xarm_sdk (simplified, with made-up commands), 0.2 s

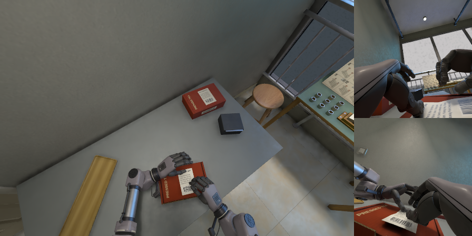R 269 -73 122, 48 67 -57, 68 13 72, 13, tips 15 32 124, 22 61 125, 5 60 125, -12 62 121, -31 62 109. L 354 -46 119, 15 -88 -45, -49 33 -81, 61, tips 16 -13 123, 24 -89 126, 5 -90 126, -15 -89 122, -37 -88 110. Base. Head 0 63. Camera 223 0 905, 45 0 -89, 0 -100 0
right.set_servo_cartesian([268.6, -73.0, 122.0, 128.3, -22.8, 127.1])
right.set_gripper_position(115)
right.move_thumb(14.8, 32.5, 124.2)
right.move_index(21.7, 60.5, 124.7)
right.move_middle(5.0, 60.3, 124.9)
right.move_ring(-12.1, 61.6, 121.2)
right.move_little(-31.3, 62.2, 109.2)
left.set_servo_cartesian([353.9, -46.3, 118.7, -118.9, -22.2, -158.3])
left.set_gripper_position(542)
left.move_thumb(16.1, -13.0, 123.5)
left.move_index(24.3, -89.0, 125.5)
left.move_middle(5.0, -89.5, 125.7)
left.move_ring(-14.6, -89.3, 121.7)
left.move_little(-36.6, -87.6, 109.5)
base.move(0.0, 0.0, 0.0)
head.move(-0.1, 63.1)

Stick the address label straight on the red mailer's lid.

right.set_servo_cartesian([305.5, -66.1, 118.6, 128.4, -22.8, 126.8])
right.move_thumb(14.7, 32.4, 124.2)
right.move_index(21.4, 59.8, 124.7)
right.move_middle(5.0, 60.8, 125.0)
right.move_ring(-12.3, 60.8, 121.2)
right.move_little(-30.9, 61.7, 109.2)
left.set_servo_cartesian([352.5, -46.6, 111.6, -118.1, -21.5, -158.9])
left.set_gripper_position(697)
left.move_thumb(6.5, 4.8, 120.5)
left.move_index(24.1, -88.8, 125.5)
left.move_middle(5.0, -89.2, 125.8)
left.move_ring(-14.4, -89.1, 121.7)
left.move_little(-36.4, -88.5, 109.2)
base.move(0.0, -0.1, 0.0)
